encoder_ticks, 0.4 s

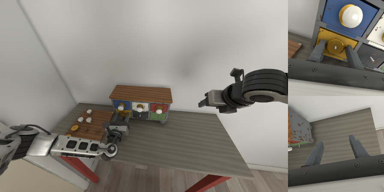R joints 120 56 -123 125 66 -62 -107, 472 -216 236, 56 2 -83, 5 -100 0, 62. L joints 46 45 -102 104 -53 -79 -51, 491 198 78, 100 4 0, 4 -99 14, 50. Torso joints 482. Base. Camera 125 14 527, 78 12 -62, 16 -99 0
3419,2690,653,3474,2798,1347,832,62,2570,2564,886,3226,1448,1151,1467,50,482,0,0,2048

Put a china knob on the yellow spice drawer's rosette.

3419,2690,654,3474,2798,1347,832,62,2542,2625,884,3330,1466,1135,1462,50,482,0,0,2048
